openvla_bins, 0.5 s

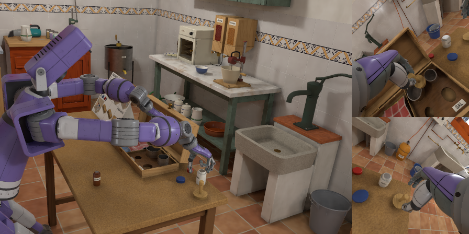R 101 226 1543, -8 93 35, 96 -3 27, 60, tips 15 9 124, 24 84 125, 6 84 125, -10 41 66. L -88 81 1769, -8 93 35, -95 4 -32, 13, tips 16 -32 124, 22 -60 125, 4 -58 125, -13 -54 122. Base. Camera 877, 8 -93 -35

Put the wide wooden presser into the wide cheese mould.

135 163 135 128 133 130 162 128 128 128 128 128 128 128 128 128 128 128 128 150 156 113 128 136 130 1 128 128 128 128 128 128 128 128 128 128 128 128 128 128 128
